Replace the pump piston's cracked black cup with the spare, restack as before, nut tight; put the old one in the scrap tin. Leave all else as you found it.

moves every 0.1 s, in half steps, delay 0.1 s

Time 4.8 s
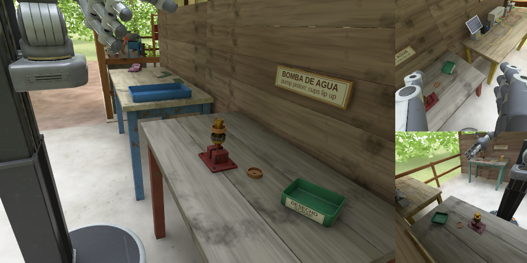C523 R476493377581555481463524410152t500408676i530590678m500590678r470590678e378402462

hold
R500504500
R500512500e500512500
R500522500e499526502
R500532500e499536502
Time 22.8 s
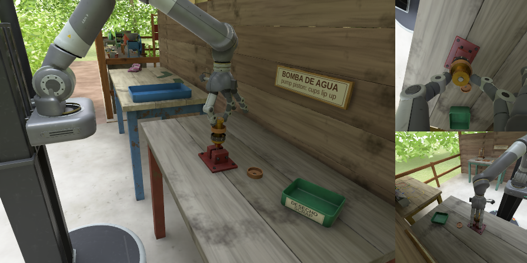C523 R522578467500600500579500561040t500467676i530622659m500530678r470622659e434465477

R500500500500608500500i500501499
R500500500500606500500e500512538
R498500499500606500500
R498500499500608500500
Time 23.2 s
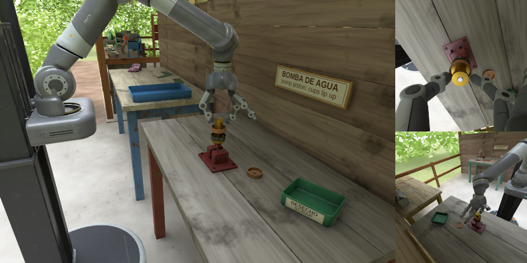C523 R522578467500600500598500483040t500467676i530624657m500530678r470624657e434468484

R499500497500608500500
R501500498498606499500
R500500500498606499500e501522548
R497500501500608500500
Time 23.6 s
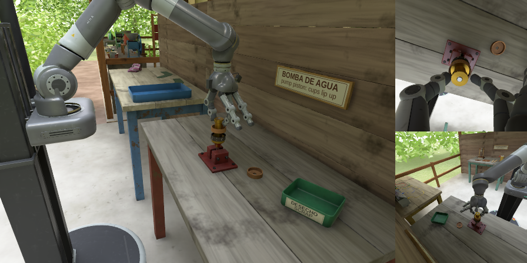C523 R522578466500600500553500415040t500467676i530625657m500530678r470624657e435471493

R497500501500608500500
R500500500500606500500
R500500500500606500500e505538550
R499500502498606499500
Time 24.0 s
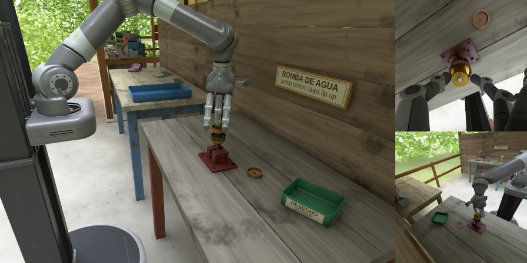C523 R522578467500600500473500404040t500467676i530625657m500530678r470624657e436477503

R499500502498606499500
R500500500500608500500
R500502500500608500500
R500502500500606500500
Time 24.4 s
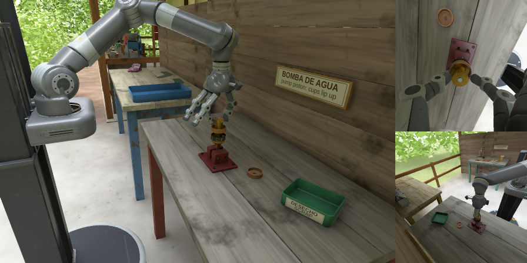C523 R522578467500600500410500455040t500467676i530625657m500530678r470624657e437487514

R499500502500606500500
R500500500500606500500
R502502501500606500500e516568531
R502502501500608500500
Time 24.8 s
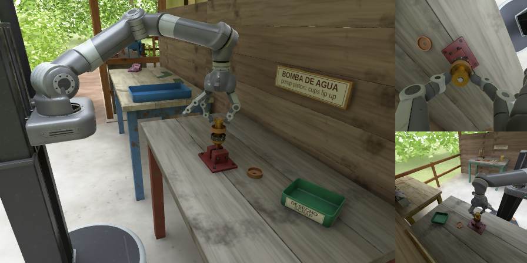C523 R522578467500600500407500536040t500467676i530625657m500530678r470624657e440500522

R500500500500604500500
R500500500500568500500
R501500498500526500500
hold
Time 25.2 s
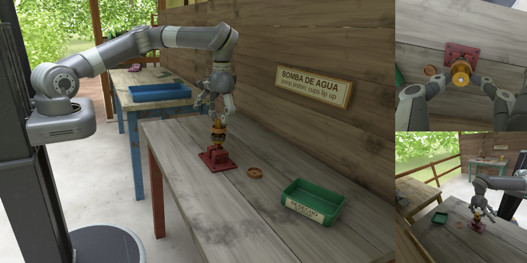C523 R522578467500600499453501588040t500467676i530625657m500530678r470624657e443513527

R498500499
Rt500503500m500498500
Rt500505500m500495500e502506501
R500500500500498500500t500505500m500495500e503512502
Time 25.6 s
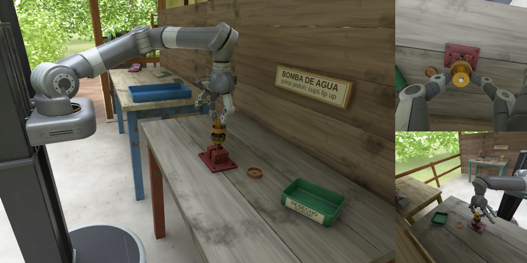C523 R522578467500600499455501589039t500467676i530625657m500530678r470624657e443513527

R500500500500496500500t500505500m500495500e503510502
R500500500500494500500t500505500m500495500
R500500500500486500500t500502499i500499501m500497499
R500500500500474500500t500505498i500495504m500491497r500497503
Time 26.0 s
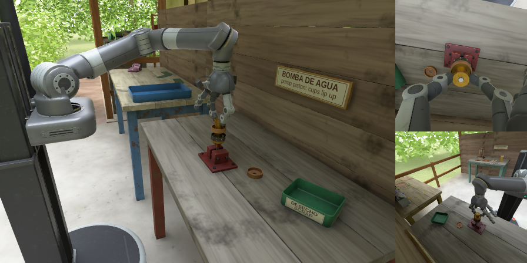C523 R522578467500600499452501588030t500472676i530625657m500526678r470624657e443515527

R500500500500446500500t500509497i500493506m500485495r500494505
R500500500500412500500t500510497i500492506m500484495r500492506
R498498499500396500500t500511497i500492506m500484495r500492506
R498498499500394500500i500492506r500492506
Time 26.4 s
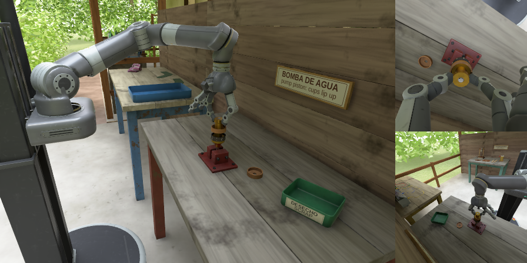C523 R522578467500600500421500561028t500473676i530618662m500524678r470619661e442507525

R500498500500392500500i500492505r500492505
R498498499500392500500i500492505r500492505
R498498499500394500500i500492505r500492505
R498498499499394502500i500492505r500493504
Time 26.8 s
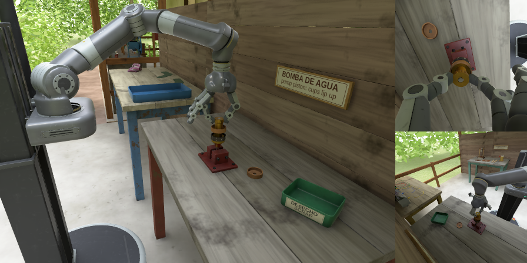C523 R522578467500600500402500482028t500473676i530608669m500524678r470609668e438493518

R498498499500394500500i500492505r500493504
R498498499500392500500i500491504r500493504e490456459
R498498499500392500500
R498498499500394500500i500496502r500494503
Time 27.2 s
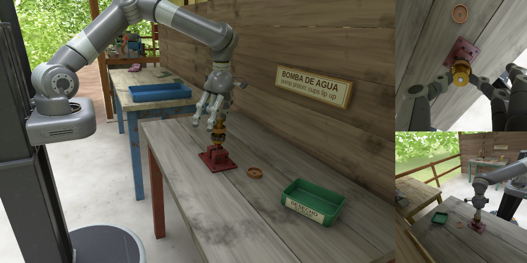C523 R522578467500600500447500415028t500472676i530599675m500524678r470601673e436482508

R498498499500394500500
R499498497500394500500
R499498497500394500500
R499498497500392500500
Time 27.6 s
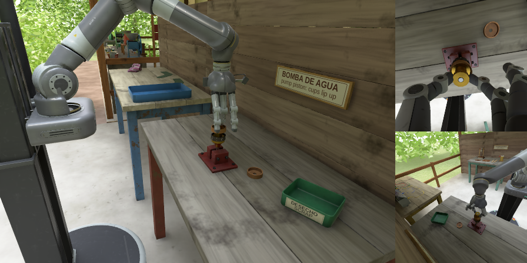C523 R522578467500600500526500403028t500473676i530595676m500524678r470595676e435473498

R499498497500394500500
R499498497500394500500e498484466
R499498497499394502500
R499498497499394502500
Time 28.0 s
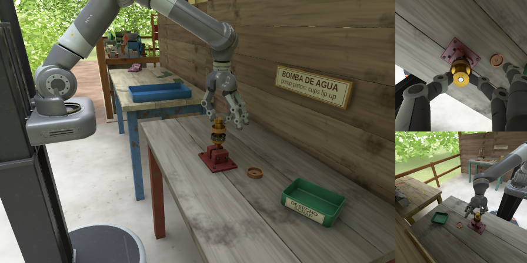C523 R522577467500600500589500454028t500473676i530595676m500524678r470595676e434468488

R499496497500392500500
R499496497500392500500
R499498497500394500500
R501498498500394500500
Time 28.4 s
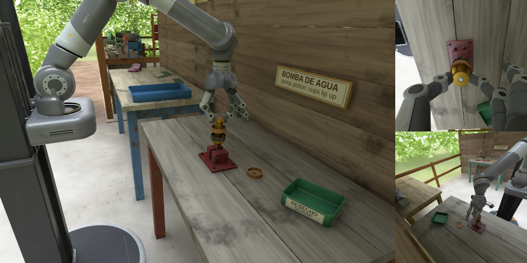C523 R522577467500600500594500535028t500473676i530595676m500524678r470595676e434466480

R501496498500394500500
R501496498499394502500e500496477
R499498497499392502500
R500496500500394500500
